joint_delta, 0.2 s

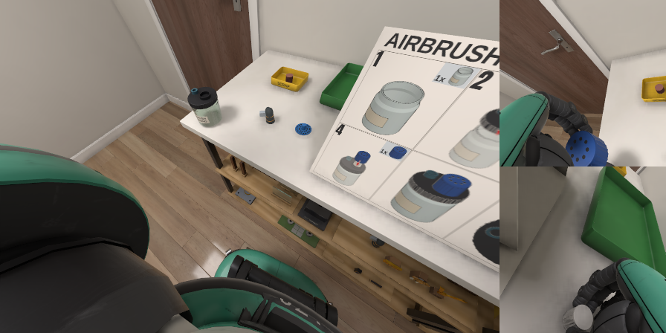R joints 87 55 -71 48 116 -80 -81, 604 -420 22, 0 0 -100, 37 93 0, 21, tips 15 28 124, 21 64 125, 4 64 125, -13 60 121, -27 62 109. L joints -18 130 67 96 94 -96 63, 518 261 386, 0 1 -100, -90 -43 0, 34, tips 13 -23 124, 24 -70 125, 7 -72 125, -11 -44 56, -22 -42 51. Torso joints 167. Base. Head 26 46. Camera 166 35 394, 45 30 -84, 42 -90 -10

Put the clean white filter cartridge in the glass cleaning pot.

R503500501500499498502484t502517495i500490497m500496498r500499500l500499500 L500500500500500500500485t505468490i497518495m500517493r500500500l501500500 E499499
